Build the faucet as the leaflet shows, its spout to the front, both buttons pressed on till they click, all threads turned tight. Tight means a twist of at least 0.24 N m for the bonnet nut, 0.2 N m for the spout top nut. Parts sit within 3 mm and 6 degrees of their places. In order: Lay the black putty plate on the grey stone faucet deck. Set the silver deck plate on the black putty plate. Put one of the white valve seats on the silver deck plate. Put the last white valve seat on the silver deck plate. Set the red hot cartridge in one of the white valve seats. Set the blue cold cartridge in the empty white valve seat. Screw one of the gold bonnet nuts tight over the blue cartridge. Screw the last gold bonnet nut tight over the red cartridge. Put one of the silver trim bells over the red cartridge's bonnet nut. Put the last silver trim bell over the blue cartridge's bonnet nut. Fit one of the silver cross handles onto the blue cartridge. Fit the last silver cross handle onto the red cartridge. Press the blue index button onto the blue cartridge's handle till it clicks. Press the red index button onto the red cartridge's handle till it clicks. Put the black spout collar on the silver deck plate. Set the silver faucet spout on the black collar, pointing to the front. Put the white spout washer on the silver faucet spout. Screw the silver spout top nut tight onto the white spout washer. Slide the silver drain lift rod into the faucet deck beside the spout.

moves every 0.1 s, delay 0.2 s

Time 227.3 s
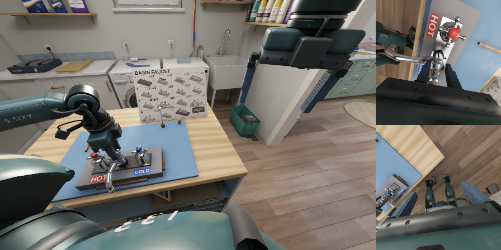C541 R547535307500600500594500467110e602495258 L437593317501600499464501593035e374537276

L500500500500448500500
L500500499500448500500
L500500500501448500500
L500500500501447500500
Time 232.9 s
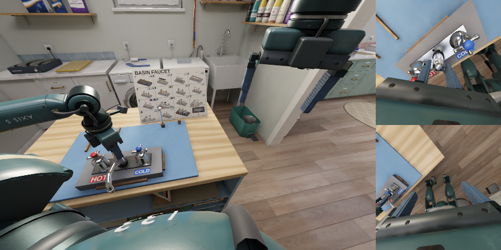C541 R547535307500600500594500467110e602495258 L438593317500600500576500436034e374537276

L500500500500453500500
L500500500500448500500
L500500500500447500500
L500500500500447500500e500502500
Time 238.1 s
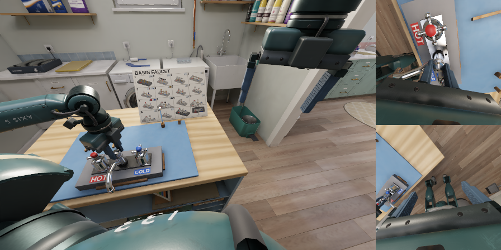C541 R547535307500600500594500467110e602495258 L438593317500600500538500592026e374537276

L500500500500552500500
L500500500500553500500e500503502
L500500500500553500500
L500500500500552500500
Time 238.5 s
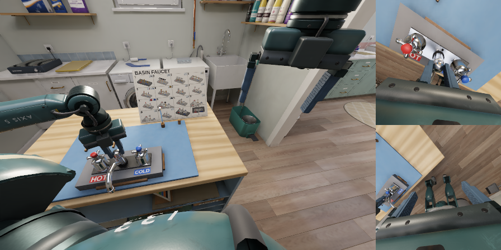C541 R547535307500600500594500467110e602495258 L438594317500600500593500538026e374537276

L500500500500551500500
L500500500500542500500
L500500500500532500500
L500500500500518500500
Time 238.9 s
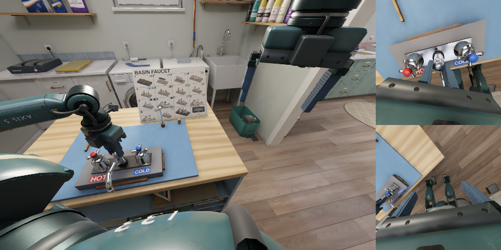C541 R547535307500600500594500467110e601495258 L437593317500600500592500461026e374537275

hold
hold
L500500500500500500510
L500500500500500500509
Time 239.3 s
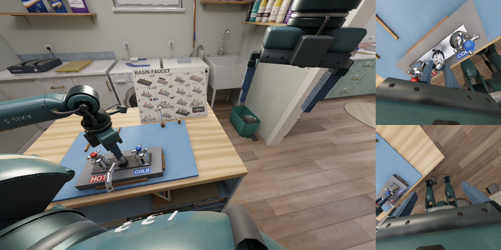C541 R547535307500600500594500467110e601495258 L437593317501600500576500435026e374537275

hold
hold
L500500500500498500500
L500500500500487500500
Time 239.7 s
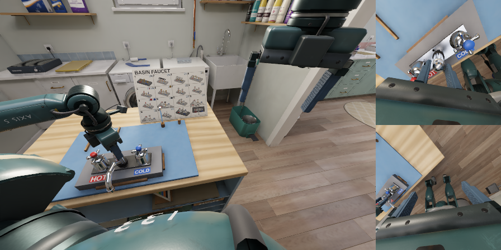C541 R547535307500600500594500467110e601495258 L437593317501600500576500435035e374537275

L500500500500475500500
L500500500500462500500
L500501500500452500500
L500501500500449500500
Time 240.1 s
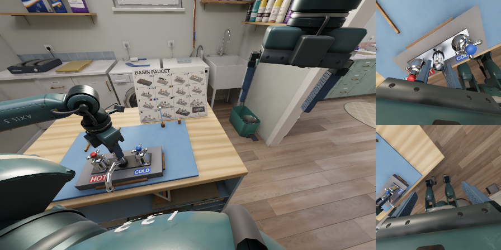C541 R547535307500600500594500467110e601495258 L437593317500600500587500451035e374537275

L500500500500447500500
L500499500500447500500
L500500500500446500500
L500500500500447500500
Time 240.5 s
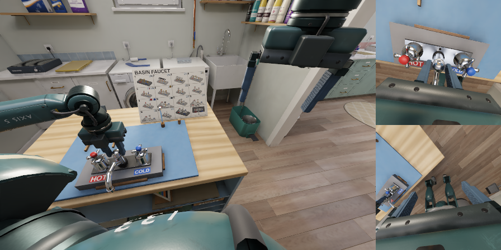C541 R547535307500600500594500467110e601495258 L437593317500600500597500524035e374537276

L500500500500447500500
L500500500500448500500
L500500500500447500500
L500500500500447500500
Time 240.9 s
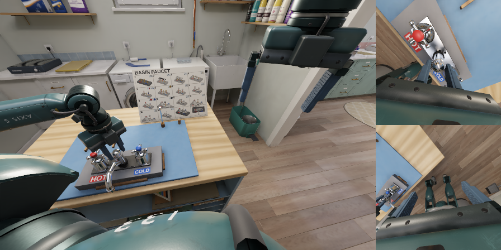C541 R547535307500600500594500467110e601495258 L437593317500600500549500587035e374536276

L500500500500448500500
L500500500500448500500
L500500500500447500500
L500500500500447500500
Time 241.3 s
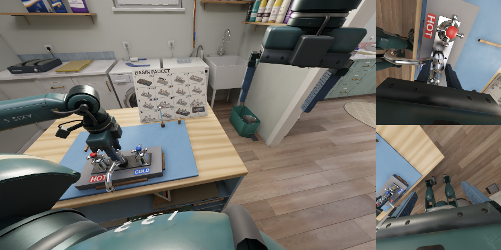C541 R547535307500600500594500467110e601495258 L437593317500600500471500596035e374536276

L500500500500449500500e500503501
L500500500500458500500
L500500500500468500465
L500500499500482501500
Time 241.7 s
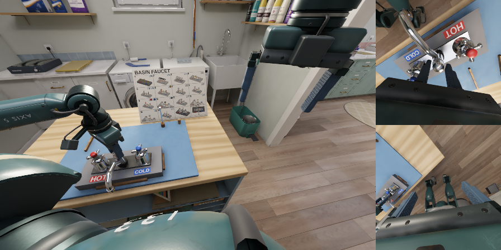C541 R547535307500600500594500466110e601495258 L437593317501600500412501547035e374536276

hold
hold
L500500500500502500500
L500500500500511500500
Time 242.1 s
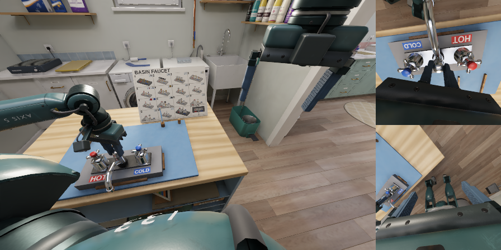C541 R547534307500600500594500467110e601495258 L437593317500600500402500518026e374536276

L500500500500523500500
L500500500500535500500
L500500500500544499500
L500500500500547499500
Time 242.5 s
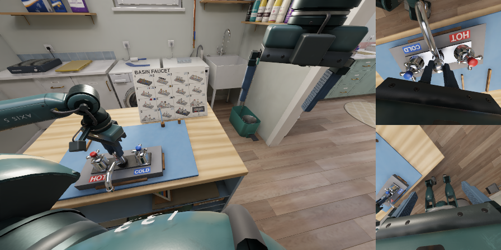C541 R547534307500600500594500467110e601495258 L437593317500600500406500535025e374536276

L500500500500548500500
L500500500500548500500
L500500500500547500500
L500500500500548500500
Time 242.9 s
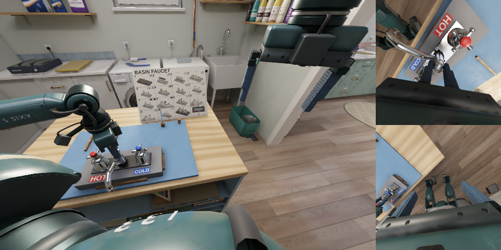C541 R547534307500600500594500467110e601495258 L437593317500600500451500587025e374536275

L500500500500549500500
L500500500500548500500
L500500500500548500500
L500500500500548500500
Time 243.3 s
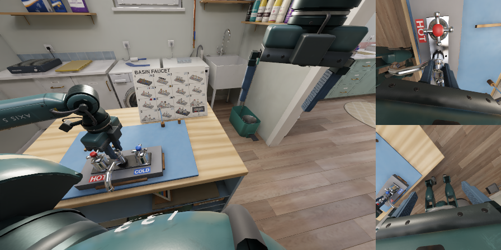C541 R547534307500600500594500467110e601495258 L437593317500600500521500598025e374536275

L500500500500548500500
L500500500500548500500e500504502
L500500499500547500500
L500500499500539500500
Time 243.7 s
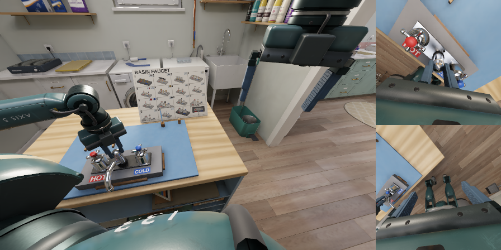C541 R547534307500600500594500467110e601495258 L437593317501600500581500559025e374535275

L500500499500531500500
L500500499500528500500
L500500500499527500500
L500500500499517500500
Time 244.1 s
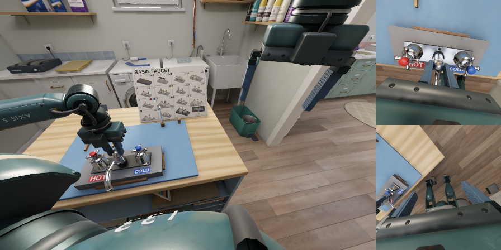C541 R547534307500600500594500467110e601495258 L437593317501600500600499503025e374536275

hold
hold
L500500500501502500511
hold
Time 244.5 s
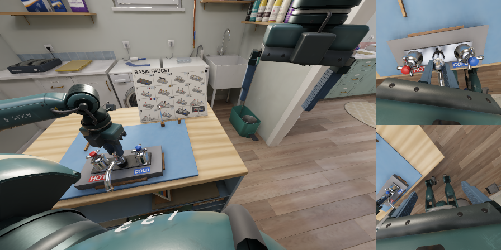C541 R547534307500600500594500467110e601495258 L437593317501600499598499480025e374536276

hold
hold
hold
hold
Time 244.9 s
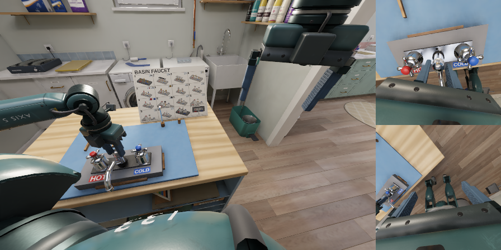C541 R547534307500600500594500467110e601495258 L438593317501600500598499478036e374536275

L500494500
L500487501500500500494
L503481507500498500500
L507480515499496500500
L513486529500493500500e513510533
